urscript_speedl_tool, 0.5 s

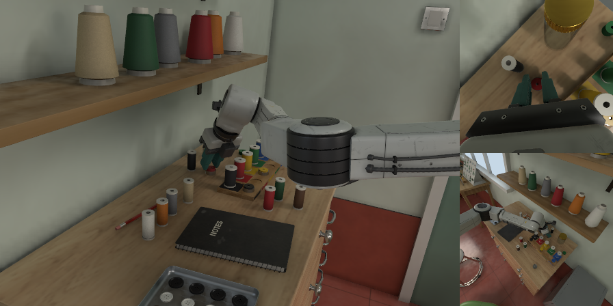R -25 400 947, -27 86 43, 85 0 53, 24. Base. Camera 1281, 3 36 93, 100 -7 0

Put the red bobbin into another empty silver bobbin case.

speedl(in_tool([0.000, 0.000, 0.001, 0.00, 0.00, 0.00]), a=5)
rq_move(149)
set_base([0.000, 0.000, 0.000])
